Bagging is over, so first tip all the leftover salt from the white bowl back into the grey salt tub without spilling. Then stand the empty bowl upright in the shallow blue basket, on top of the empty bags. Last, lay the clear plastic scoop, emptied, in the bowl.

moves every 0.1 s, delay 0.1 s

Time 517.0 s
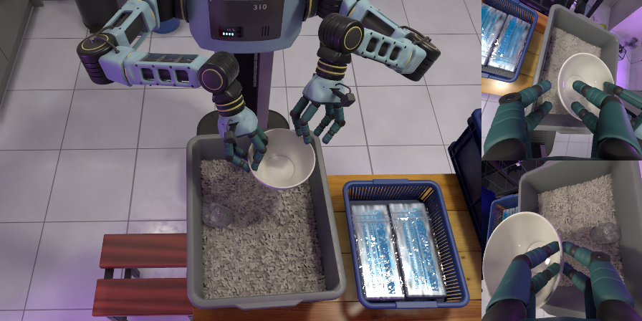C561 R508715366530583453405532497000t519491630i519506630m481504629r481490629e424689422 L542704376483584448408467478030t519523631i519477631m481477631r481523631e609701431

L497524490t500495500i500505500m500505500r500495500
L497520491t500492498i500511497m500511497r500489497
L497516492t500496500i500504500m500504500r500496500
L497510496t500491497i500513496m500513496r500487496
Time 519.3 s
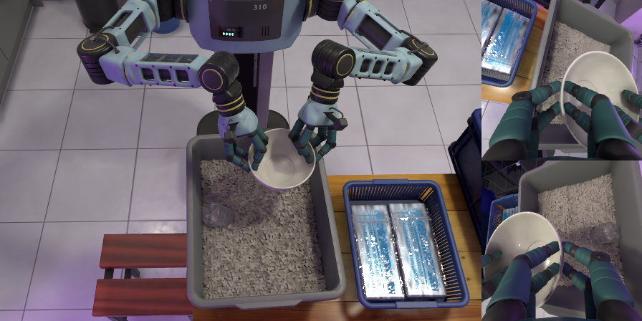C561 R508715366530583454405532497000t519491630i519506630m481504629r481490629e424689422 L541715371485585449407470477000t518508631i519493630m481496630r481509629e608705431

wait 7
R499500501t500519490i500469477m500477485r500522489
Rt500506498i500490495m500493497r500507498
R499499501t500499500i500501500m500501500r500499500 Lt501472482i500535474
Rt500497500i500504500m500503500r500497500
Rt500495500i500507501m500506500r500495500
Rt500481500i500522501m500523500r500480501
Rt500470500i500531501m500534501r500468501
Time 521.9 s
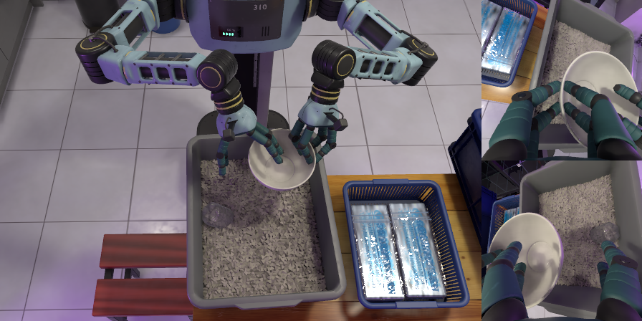C561 R507713367531583453406533497112t519434631i519566631m481565631r481434631e423689422 L541715371484585450407470477000t518508631i519493630m481496630r481509629e608705431

R467469521500503500500 L507499500499499501500
R453476523500505500500 L515499497499497501500
R443484522500506500500 L528499493498494502500
R438491521500507500500 L540499490498492503500
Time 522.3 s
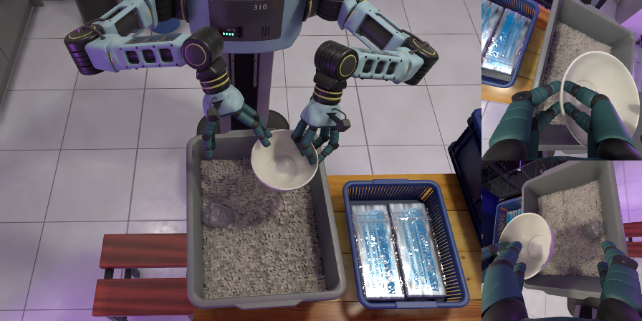C561 R498704373529583452406533500112t519434631i519566631m481566631r481434631e415685426 L543715370485585449408469477000t518508631i519493630m481496630r481509629e610705432

R436496520501507501500 L551499487497490503500
R436498520501508501500 L559500485497488504500
R436498520501508501500e459508540 L563501484497487504500
R436498519501508501500e462507543 L564500483497487504500
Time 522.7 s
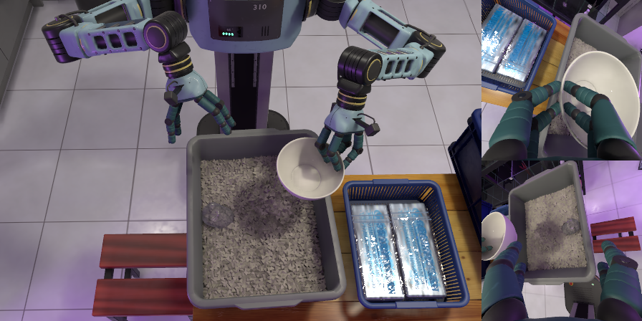C561 R478702380526582449406534507112t519434631i519566631m481566631r481434631e400688437 L558716365488583446412466468000t518508631i519493630m481496630r481509629e617706439

R435498519501507501500 L564501483497488503500
R436499519501507501500 L564501483496488503500
R440499518501507501500 L564505484496487503500
R447499517501507500500 L563510484496488503500
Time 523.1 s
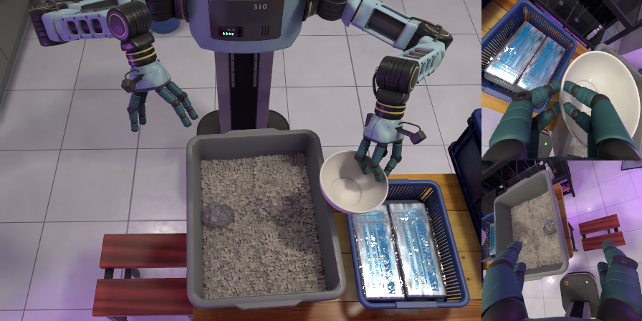C561 R457701386521582448407534515112t519434631i519566631m481566631r481434631e388691453 L580716358492581442418461457000t518508631i519493630m481496630r481509629e623706447

R458499514501505500500 L560518485497488503500
R470499510501504500500 L555527485497490503500
R483499506501502501500 L546539488498492502500
L536548490498494501500
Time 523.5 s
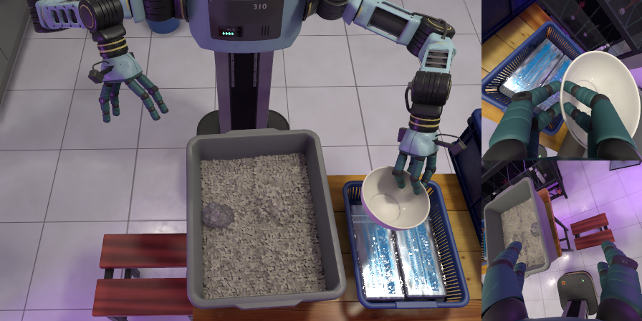C561 R442701391518583447408534521112t519434631i519566631m481566631r481434631e382693465 L600722352497579439426457448000t518508631i519493630m481496630r481509629e626707453

L525552494
L516550496
L509540499
L504529500
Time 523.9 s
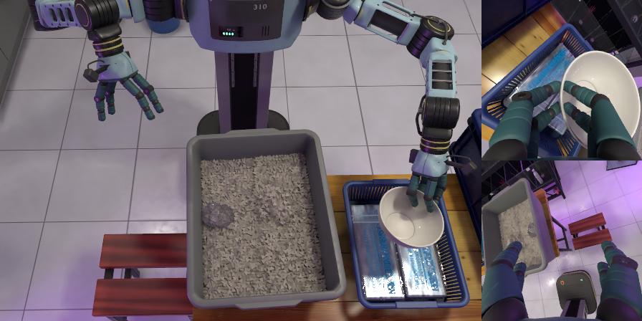C561 R440701391517583447408533522112t519434631i519566631m481566631r481434631e382694466 L611738349500579438429456444000t518508630i519493630m481496630r481509629e627711456

L502516501
R499500501 L500507501
hold
hold
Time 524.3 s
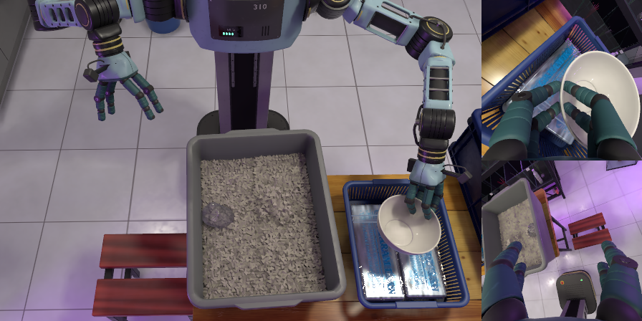C561 R440701392517583447408533522112t519434631i519566631m481566631r481434631e382694466 L612746348500579438429456444000t518508630i519493630m481496630r481509629e628712457

Li500535475
hold
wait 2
L499497501
hold
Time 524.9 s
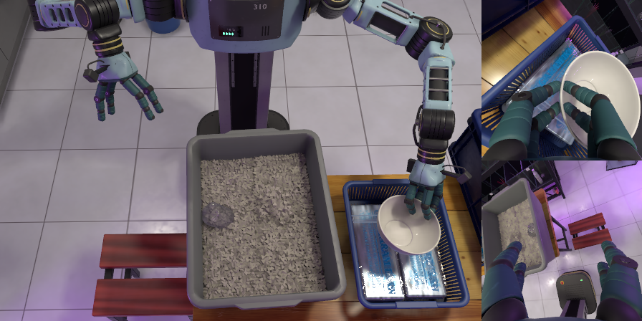C561 R440701391517583447408533522112t519434631i519566631m481566631r481434631e382694466 L612747348500579438429456444000t518508630i519493630m481496630r481509629e628712457

L499497501
hold
hold
hold
hold
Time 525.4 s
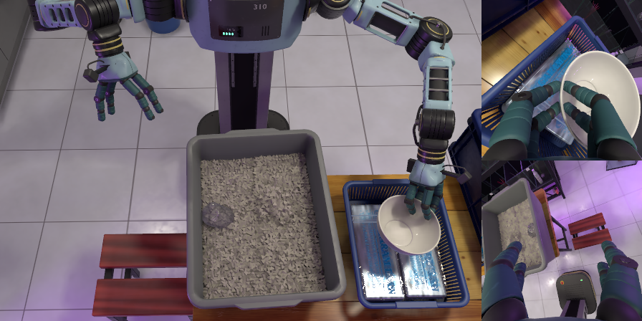C561 R440701391517583447408533522112t519434631i519566631m481566631r481434631e382694466 L612746348500579438429456444000t518508630i519493630m481496630r481509629e627712457

hold
hold
hold
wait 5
Lm500534471
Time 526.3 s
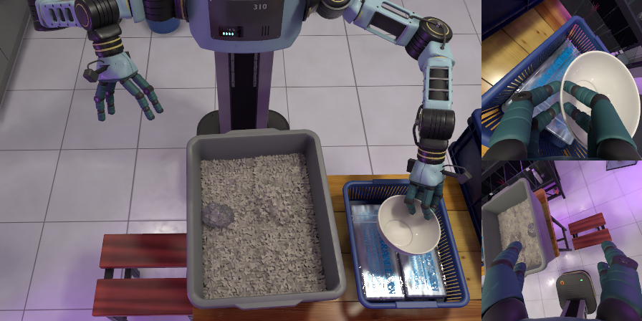C561 R440701391517583447408533522112t519434631i519566631m481566631r481434631e382694466 L612746348500579438429456444000t518508630i519493630m481496630r481509629e627712457

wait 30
Lt501473481i499534476
hold
hold
hold
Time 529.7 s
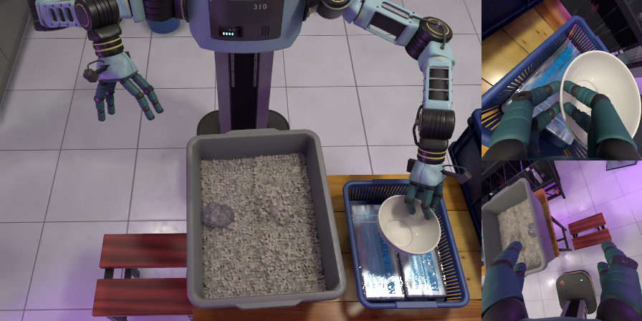C561 R440701391517583447408533522112t519434631i519566631m481566631r481434631e382694466 L612746348500579438429456444000t519507630i519493630m481496630r481509629e627712457

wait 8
L500500501499502499500
L502502500500504498500
L504506498501507495500
L505508497501510493500
L506510496501511492500
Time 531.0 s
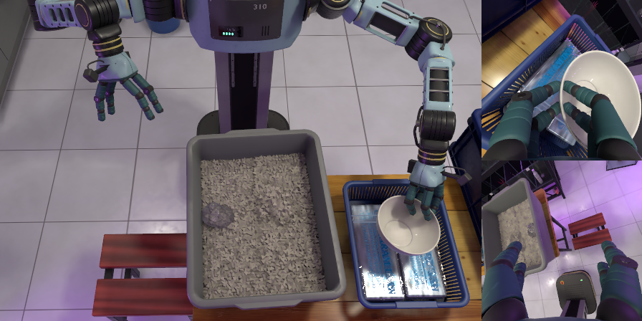C561 R440701391517583447408533522112t519434631i519566631m481566631r481434631e382694466 L612747348500579439426459447000t519507630i519493630m481496630r481509629e627713457

L507510496501511492500
L506510498501509494500
L504509499501506496500t500479488i500527484m500528480r500474484
L501509500500504498500t500492497i500510496m500510495r500490496
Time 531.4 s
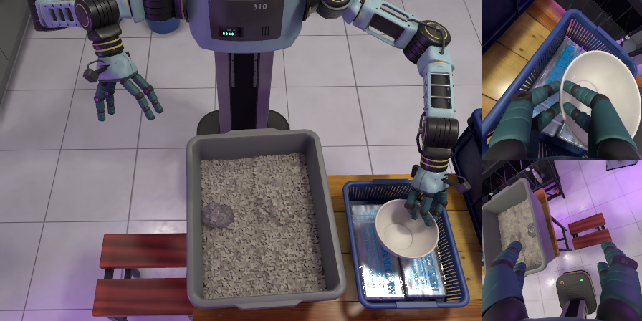C561 R440701391517583447408533522112t519434631i519566631m481566631r481434631e382694466 L615751346500580440417467456000t519507630i519493630m481496630r481509629e626714455

L500509500t500501500i500499500m500499500r500501500
L500506501t500503500i500497500m500497500r500503500
Lt500504499i500495500m500496500r500505500
hold
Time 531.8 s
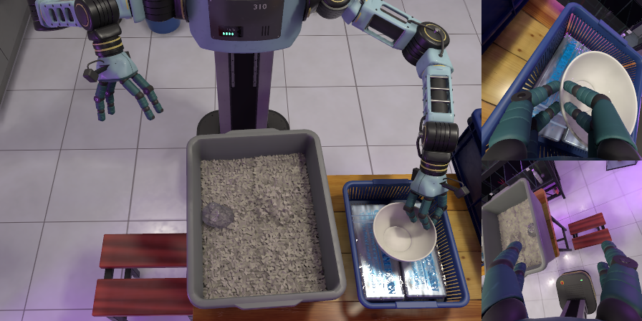C561 R440701392517583447408533522112t519434631i519566631m481566631r481434631e382694466 L615755346499580440414469459002t519509631i519491630m481493631r481511630e626715455

Lr500501500
Lt500502500m500498500r500497500
Li500498500m500496500r500499500
Lt500502500m500495500r500501501
Lt500502501i500498501
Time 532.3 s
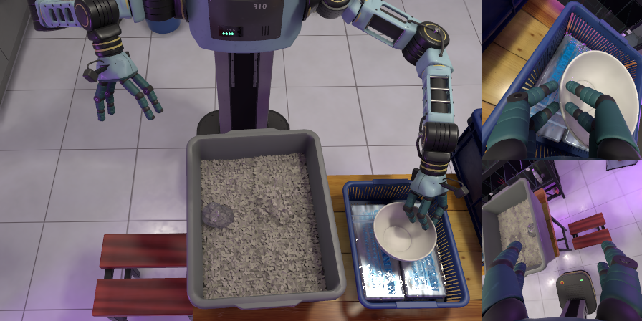C561 R440701391517583447408533522112t519434631i519566631m481566631r481434631e382694466 L615755346499580440414468459010t519514630i519487630m481489630r481513629e626715455

L500500501i500498501m500498501
Lr500502501
hold
L500500501
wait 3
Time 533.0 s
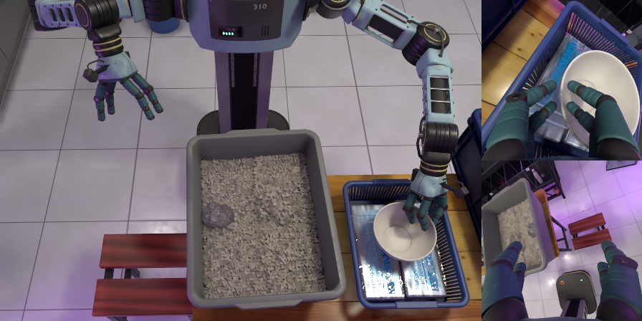C561 R440701391517583447408533522112t519434631i519566631m481566631r481434631e382694466 L615755346499580440414468459014t519516631i519485631m481485631r481515631e626715455

hold
hold
hold
hold
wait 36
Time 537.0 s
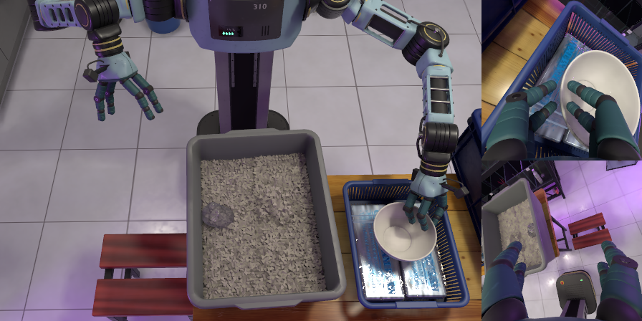C561 R440701391517583447408533522112t519434631i519566631m481566631r481434631e382694466 L615755346499580440414468459014t519516631i519485631m481485631r481515631e626715455

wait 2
L500498502t500501500i500499500m500499500r500501500
L500491504t500513500i500487500m500487500r500513500
L499483507t500524500i500475500m500475500r500525500
L498473510500499500500t500529500i500470500m500470500r500530500
L494467511501499501500m500478499
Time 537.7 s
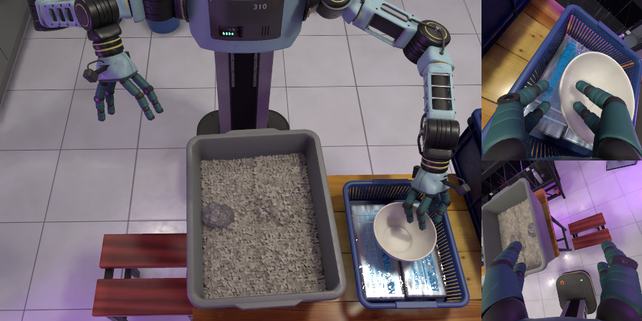C561 R440701391517583447408533522112t519434631i519566631m481566631r481434631e382694466 L615752347499580440414468459048t519533632i519469632m481469632r481531632e626714455

L484464510501497503500
L471465507502495506500
L457465504503492509500
L446465502504490511500
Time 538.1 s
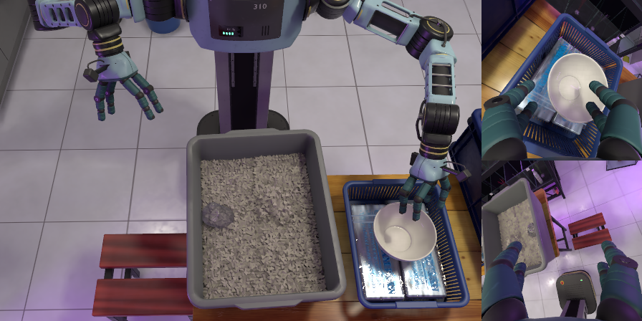C561 R440701392517583447408533522112t519434631i519566631m481566631r481434631e382694466 L609741350498581441418465455079t519548631i519453631m481453631r481548631e627711456

L440465502505489512500
L436467502505489513500e482493468
L434470502505488513500e479494467
L432473501505488514500
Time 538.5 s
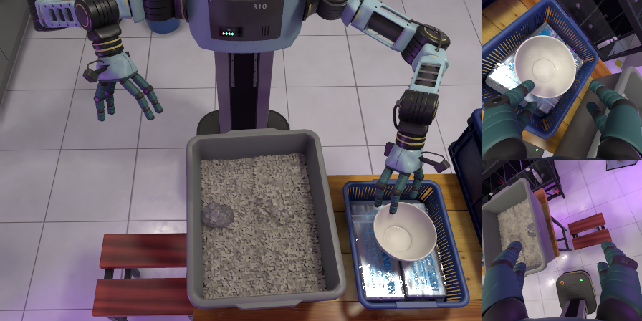C561 R440701391517583447408533522112t519434631i519566631m481566631r481434631e382694466 L589730351494584445430458443079t519548631i519452631m481452631r481548631e623710448

L431478501505488514500
L430482501504488514500
L429486502504488513500
L428489502504488513500
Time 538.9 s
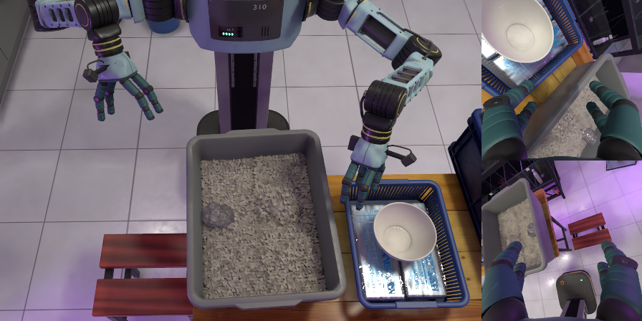C561 R440701391517583447408533522112t519434631i519566631m481566631r481434631e382694466 L566723351489585449446451431079t519548631i519452631m481452631r481548631e614709437

L428492502505488514500
L428495502505488514500
L428498502504488514500
L428499502504488514500
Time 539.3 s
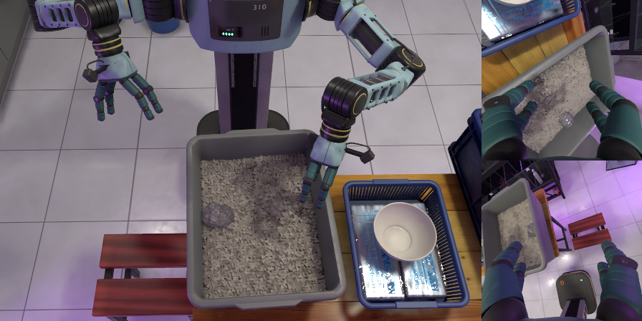C561 R439701391517583447408533522112t519434631i519566631m481566631r481434631e382694466 L542720352483586452464449422079t519548631i519452631m481452631r481548631e602708427

L428502502504488514500
L428504502504488514500
L429508503504488515500
L431512502504487515500
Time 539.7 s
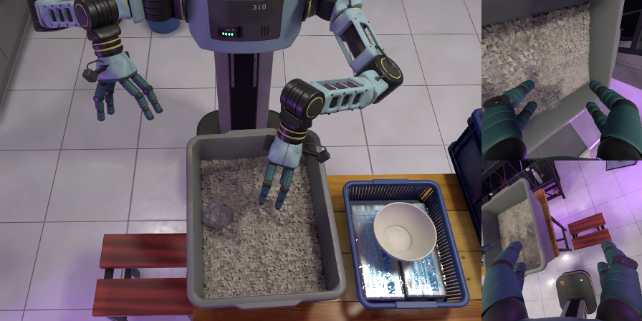C561 R439701391517583447408533522112t519434631i519566631m481566631r481434631e382694466 L517721352476585454484450415079t519548631i519452631m481452631r481548631e587708420

L439521502505487515500
L449528502504488514500
L464529502503490512500
L477525502502493510500
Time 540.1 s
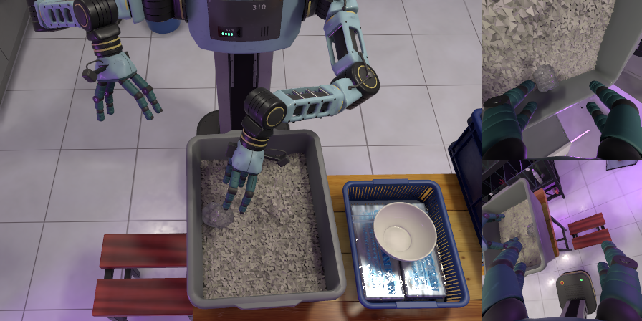C561 R439701391517583447408533522112t519434631i519566631m481566631r481434631e382694466 L497728353470584455505454411079t519548631i519452631m481452631r481548631e573711418

L488516501501496506500
L495508501
hold
hold
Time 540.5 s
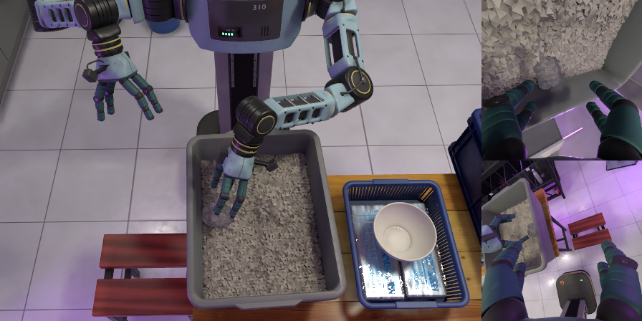C561 R439701391517583447408533522112t519434631i519566631m481566631r481434631e382694466 L492734353466582455512456411079t519548631i519452631m481452631r481548631e570715418

hold
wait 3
L503499501
hold
hold
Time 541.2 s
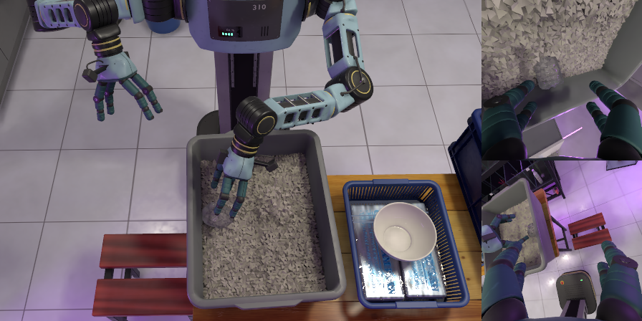C561 R439701391517583447408533522112t519434631i519566631m481566631r481434631e382694466 L492734353466582454512456411079t519548631i519452631m481452631r481548631e570715418

hold
hold
hold
hold
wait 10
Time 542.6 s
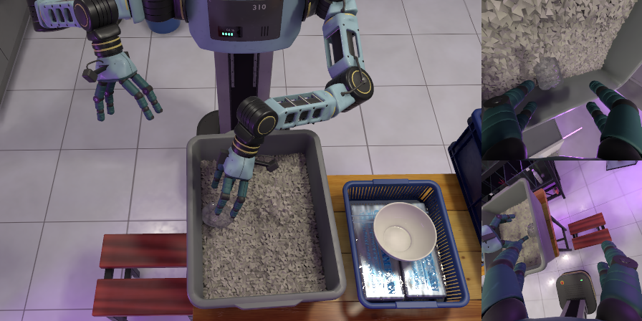C561 R439701391517583447408533522112t519434631i519566631m481566631r481434631e382694466 L492734353466582454512456411079t519548631i519452631m481452631r481548631e571715418

hold
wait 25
L499507500500499500500
L496516499500498501500
L493528498
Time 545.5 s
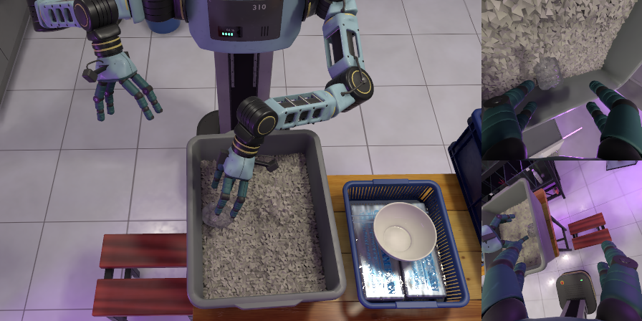C561 R439701392517583447408533522112t519434631i519566631m481566631r481434631e382694466 L492734353466582454512456411079t519548631i519452631m481452631r481548631e571716418

L491537497500498501500
L493540497
L495538498
L498532500
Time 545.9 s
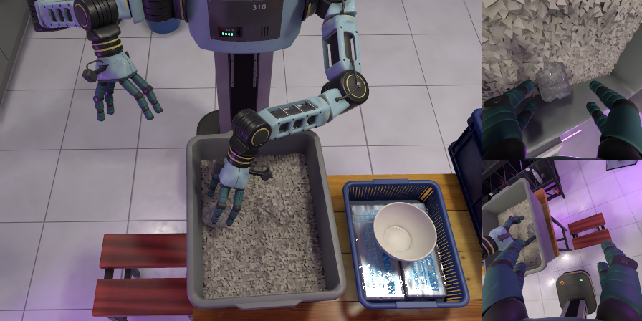C561 R439701391517583447408533522112t519434631i519566631m481566631r481434631e382694466 L489745352467582454514456411079t519548631i519452631m481452631r481548631e569720419

L500525501
L501516501
hold
hold
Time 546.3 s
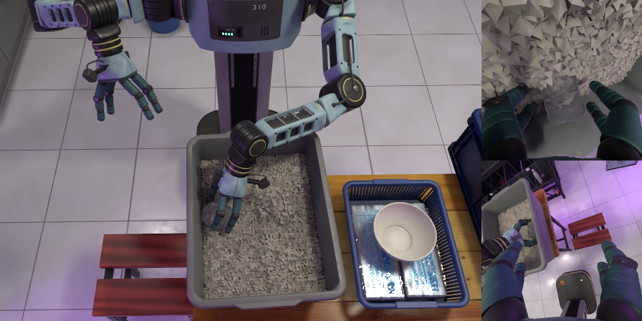C561 R439701392517583447408533522112t519434631i519566631m481566631r481434631e382694466 L489754351467582454515456411079t519548631i519452631m481452631r481548631e568724420

Lt500495500i500505500m500506500r500494500
Lt500489500i500511500m500513500r500488500
Lt500489500i500511500r500488500
Lt500489500i500511500m500512500r500501500
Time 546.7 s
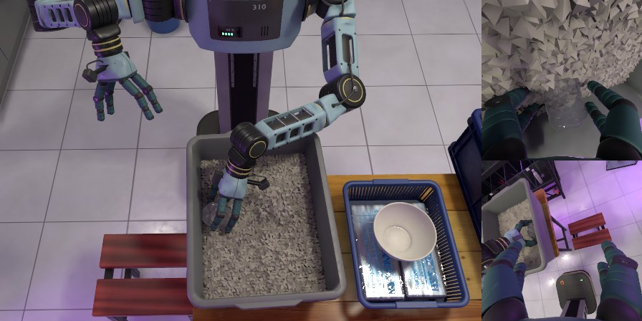C561 R439701392517583447408533522112t519434631i519566631m481566631r481434631e382694466 L489755351467582454515456411070t519543631i519457631m481458631r481543631e568724420

Lt500489500i500512500m500506500
Lt500495500i500499500m500505500
L501499501t500500499m500505500
Lt500495499i500508499m500507499r500492500
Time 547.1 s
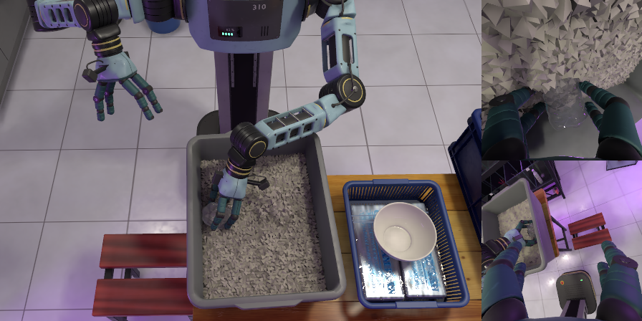C561 R439701392517583447408533522112t519434631i519566631m481566631r481434631e382694466 L489755351467582454515456411054t519532632i519462632m481467631r481544631e568724421

Lt500489498i500518498m500514497r500484499
Lt500485497i500524496m500519495r500478498
Lt500485496i500524495m500519495r500478497
Li500524495
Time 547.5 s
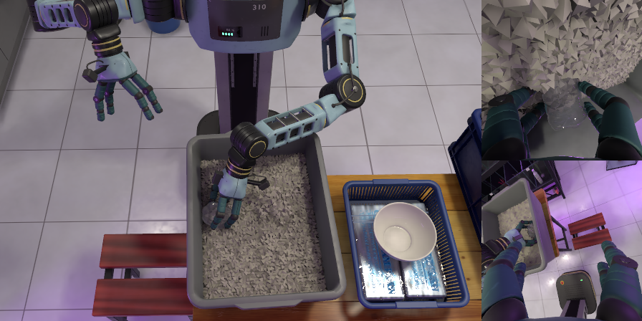C561 R439701391517583447408533522112t519434631i519566631m481566631r481434631e382694466 L489755351467582454515456411051t519530631i519463631m481471631r481540631e568724421

Lt500486497m500520495
hold
hold
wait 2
L501492501
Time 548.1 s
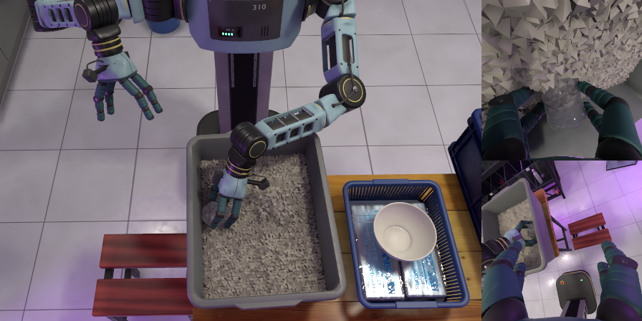C561 R439701391517583447408533522112t519434631i519566631m481566631r481434631e382694466 L489755351467582454515456411050t519529631i519463631m481471631r481539631e568724420

L502484501
L502471501
L503462501
L504456502
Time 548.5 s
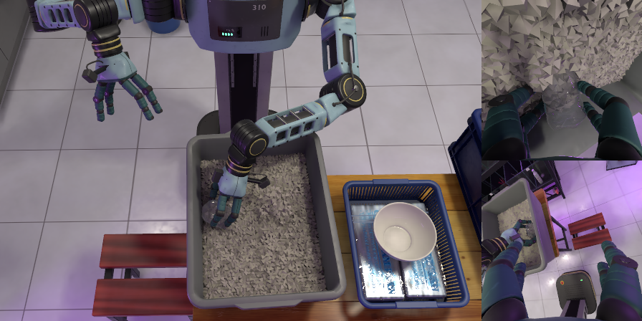C561 R439701391517583447408533522112t519434631i519566631m481566631r481434631e382694466 L489751351467582454515456411050t519529631i519463631m481471631r481539631e569723420

R501499502 L505452504
L507449507
L510446510e500478495
L512446512e501479496
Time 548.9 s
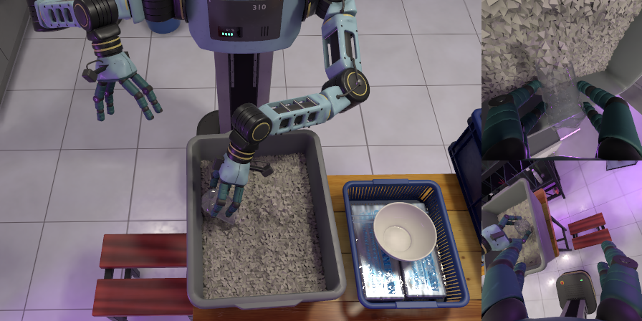C561 R439701392517583447408533522112t519434631i519566631m481566631r481434631e382694466 L490736352466582454515456411050t519529631i519463631m481471631r481539631e569716418

L513449513
L511459512
L509470510
L505482506
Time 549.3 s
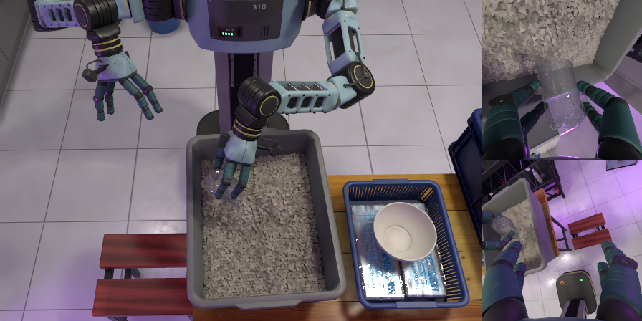C561 R439701392517583447408533522112t519434631i519566631m481566631r481434631e382694466 L494719356466582453515456412050t519529631i519463631m481471631r481539631e570709417

L503491503
hold
hold
hold
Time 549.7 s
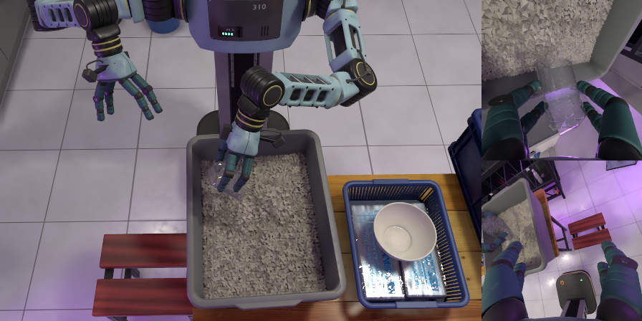C561 R439701392517583447408533522112t519434631i519566631m481566631r481434631e382694466 L495715357467582454515456411050t519529631i519463631m481471631r481539631e570707417

hold
hold
hold
hold
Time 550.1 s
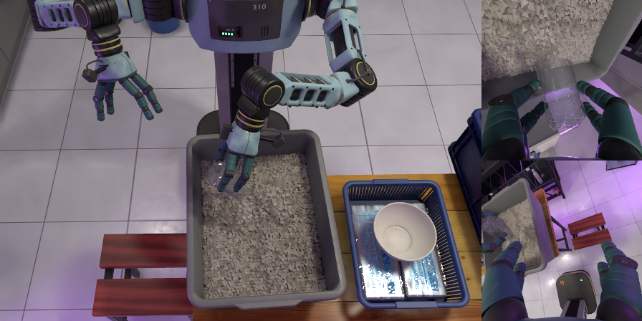C561 R439701392517583447408533522112t519434631i519566631m481566631r481434631e382694466 L495715357467582454515456411050t519529631i519463631m481471631r481539631e570707417

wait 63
L504499501500501497500
L506498501500503495500
L510498500500505491500
L514497499501507487500
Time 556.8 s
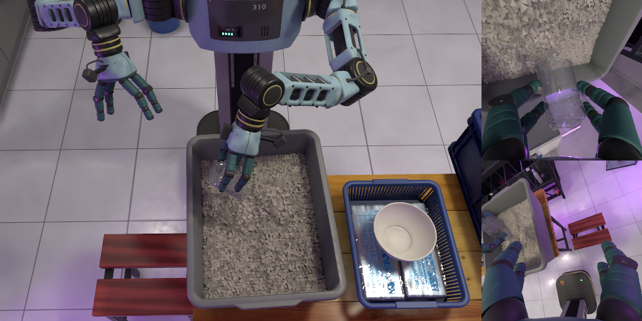C561 R439701392517583447408533522112t519434631i519566631m481566631r481434631e382694466 L496715357469583454511456411050t519529631i519463631m481471631r481539631e570707417

L520497497501510481500
L524496497502512477500
L527496497502514474500
L528496497502514473500
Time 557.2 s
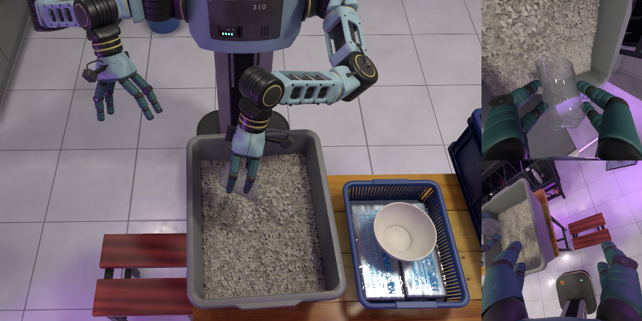C561 R439701392517583447408533522112t519434631i519566631m481566631r481434631e382694466 L502714355482589458491456410050t519529631i519463631m481471631r481539631e569701416

L528496497502515472500
L529495497502515472500
L529496497501515472500
L527496497501514474500
